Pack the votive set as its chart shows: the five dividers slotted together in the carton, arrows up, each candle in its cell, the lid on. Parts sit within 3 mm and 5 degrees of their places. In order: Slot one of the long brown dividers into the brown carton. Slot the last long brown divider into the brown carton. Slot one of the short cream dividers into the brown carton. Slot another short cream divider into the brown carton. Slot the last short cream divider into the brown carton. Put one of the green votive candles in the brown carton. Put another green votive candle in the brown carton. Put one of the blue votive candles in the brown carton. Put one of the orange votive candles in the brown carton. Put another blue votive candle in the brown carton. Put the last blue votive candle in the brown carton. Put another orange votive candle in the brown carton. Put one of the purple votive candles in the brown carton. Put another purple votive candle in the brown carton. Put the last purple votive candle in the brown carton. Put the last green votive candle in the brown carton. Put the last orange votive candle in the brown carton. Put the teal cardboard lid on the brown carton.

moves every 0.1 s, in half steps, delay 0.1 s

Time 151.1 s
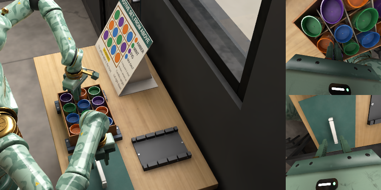C546 R466790447500600500594500533040e446738377 L439800533500600499457499410004e402716590

L499506499501500499510
L499500499
hold
hold
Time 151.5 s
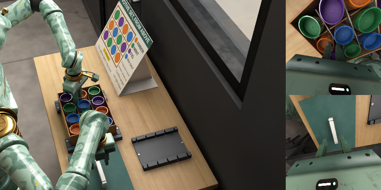C546 R466790447500600500594500533040e446738377 L439801533500600500457500410014e402717589

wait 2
R500526506499500501500 L497466503
R502554510 L495434509
R502560507 L487426531
R500552503 L477436559
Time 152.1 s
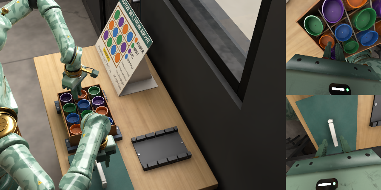C546 R466797449499600499594501533040e448740379 L438792535500600500457500410014e397710592

R499542501 L471456580
R499530501500500500460 L467478593
R499516499 L466492597
R499504499 L466496597
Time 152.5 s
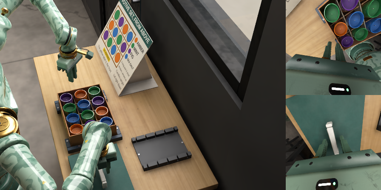C546 R466806449499600499594502533017e449742380 L432784553501600499457500410014e381709605

L464498596
R500500500 L464498596
L467500590
L472500579
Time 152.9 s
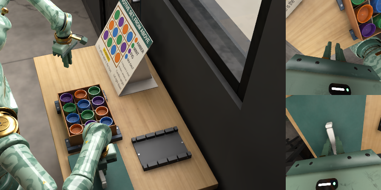C546 R466806449499600499594502533015e449742379 L424783573501600499457499410014e364714616

L479498560
L485498541
L492500523
hold
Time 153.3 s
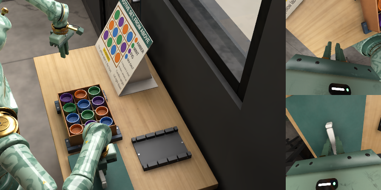C546 R466806449499600499594502533015e449742380 L420783585500600499457500410014e357716619

hold
hold
R500464500
R499424501
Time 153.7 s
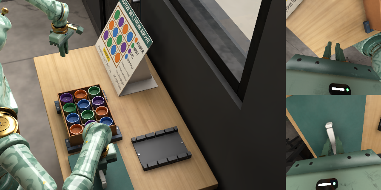C546 R467803449499600500594501533015e449741379 L420783585500600500457500410014e357716619

R497400503 L499498499
R496396510e512470508
R494410538501500501500
R490432571
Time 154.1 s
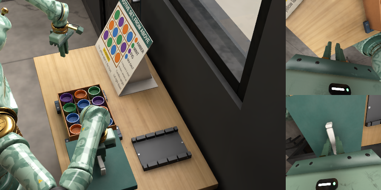C546 R466782453499600500594501533015e451736382 L420783585500600500457500410014e357716619

R490462595
R489484608
R486496611
R486498611
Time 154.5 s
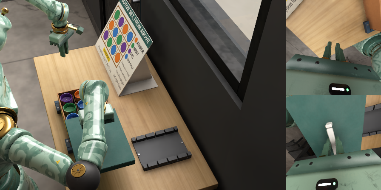C546 R463777477499600499594501533015e467731403 L420783585500600500457500410014e357716619

R487500609
R487500612
R486500611
R487500609
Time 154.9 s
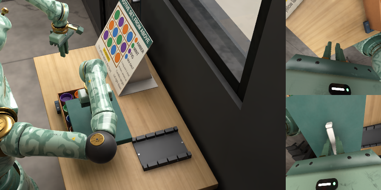C546 R460777501499600499594502533015e474730428 L420783585500600500457500410014e357716619

R487500609
R487500609
R488504602
R490508589
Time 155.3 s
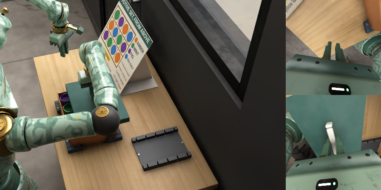C546 R458778521499600499594502533015e474730451 L420783585500600500457500410014e357716619

R492516564
R495522537
R499516516
hold
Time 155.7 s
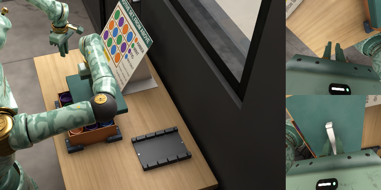C546 R456782531499600499594501533015e472732460 L420783585500600500457500410014e357716619

hold
R499498499500498500500
hold
hold
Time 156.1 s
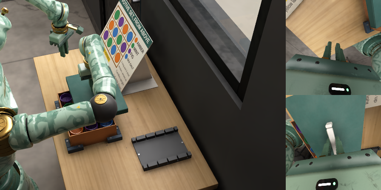C546 R456782531499600499594501534015e472732460 L420783585500600500457500410014e357716619

hold
R479502472
R459504444
R455504437
R460506446
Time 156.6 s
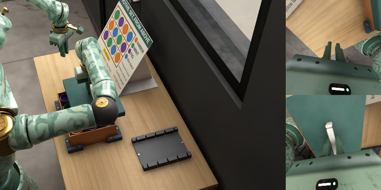C546 R451782523500600500594500534015e474733453 L420783585500600500457500410014e357716619

R474514467
R487518485
R496520493
R497520497
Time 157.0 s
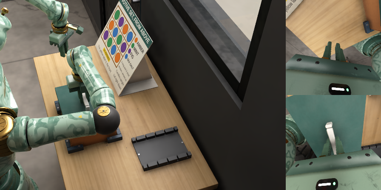C546 R447786517499600499594501534015e475735450 L420783585500600500457500410014e357716619

R499518499
R500516500
R500510500
hold
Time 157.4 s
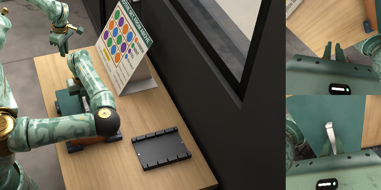C546 R447790517499600499594501534015e475738450 L420783585500600500457500410014e357716619

hold
R499498499
R499500499
R499506499
R499512499
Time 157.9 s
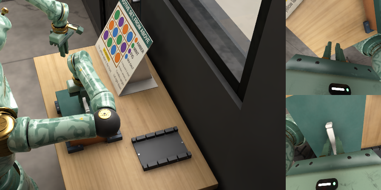C546 R447791517499600499594501534015e475738450 L420783585500600500457500410014e357716619

R500508500
R500504500500500500525
hold
hold
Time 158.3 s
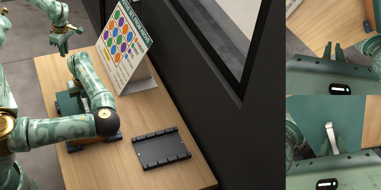C546 R447792517499600498594501534040e475738451 L420783585500600500457500410014e357716619

hold
hold
hold
R500466500
R499432499
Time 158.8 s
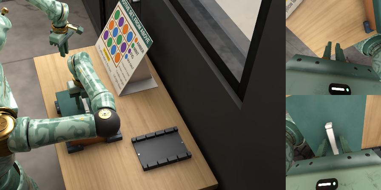C546 R447789517499600499594501534040e475737451 L420783585500600500457500410014e357716619

R496412490e498456490
R495410479501500501500
R495422465503500500500
R492438454
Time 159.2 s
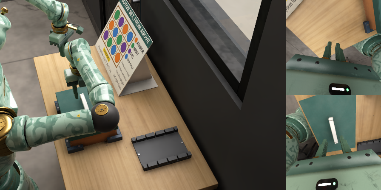C546 R446771513499600500594501534040e474727446 L420783585500600500457500410014e357716619

R493456458
R495472470
R498486484
R500496494499500499500
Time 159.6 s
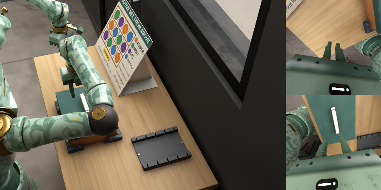C546 R445764506500600500594500534040e474723440 L420783585500600500457500410014e357716619

hold
hold
hold
hold
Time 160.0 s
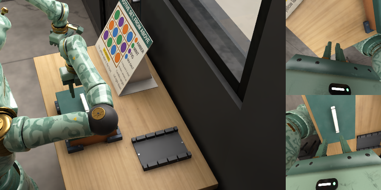C546 R446764506500600500594500534040e474723441 L420783585500600500457500410014e357716619

R497498500
hold
hold
hold
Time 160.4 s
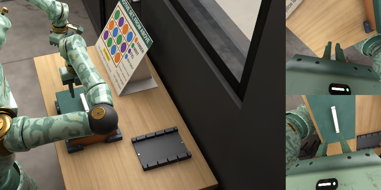C546 R445764506500600500594500534040e474723441 L420783585500600500457500410014e357716619

hold
hold
hold
hold
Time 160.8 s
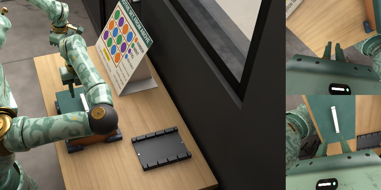C546 R445764506500600500594500534040e474723441 L420783585500600500457500410014e357716619

done
